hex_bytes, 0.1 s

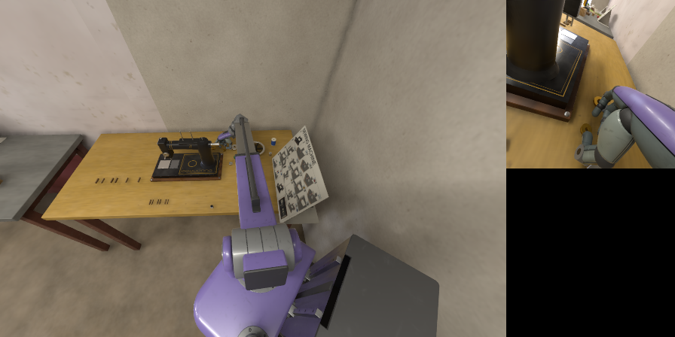R -188 852 825, -3 98 -21, -97 1 22, 13, tips 18 25 104, 17 70 105, 7 36 86, -8 31 78, -18 32 70. Base. Head -55 52. Camera 1670, 0 79 61, 100 0 0

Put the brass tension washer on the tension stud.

7F37F684C800800800DCA800800800800800800800800800800800800800800800800800800800800
